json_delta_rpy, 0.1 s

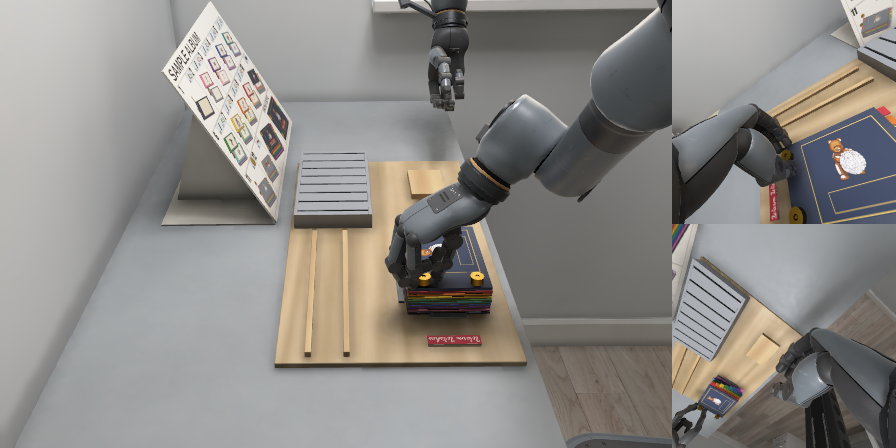R 490 -329 150, -9 96 -26, 2 -26 -97, 15, tips 17 31 124, 25 63 125, 6 62 125, -13 40 66. L 523 105 71, 0 -2 -100, -95 -31 1, 20, tips 17 -28 123, 25 -66 125, 6 -65 124, -13 -40 67. Base. Camera 551 816 582, 10 -84 -53, -99 -11 -1

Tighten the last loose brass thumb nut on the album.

{"left": {"position": {"x": 0.4, "y": 0.1, "z": -0.4}, "rotation": {"roll": 0.0, "pitch": 0.0, "yaw": 5.4}, "grip": 0.13, "thumb": {"thumb_x": 0.2, "thumb_y": 1.0, "thumb_z": -0.2}}}
